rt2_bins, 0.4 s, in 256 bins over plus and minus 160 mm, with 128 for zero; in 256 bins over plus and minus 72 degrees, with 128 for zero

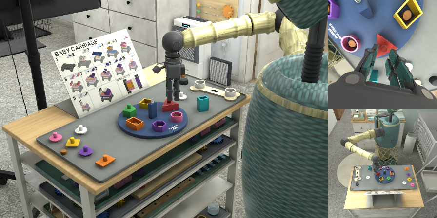R 609 -400 91, 0 0 -100, 48 -88 0, 30. Base. Camera -17 1060 871, 37 -80 -47, -91 -41 -2

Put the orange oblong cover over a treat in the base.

0 135 180 164 128 128 128 174 128 128 128
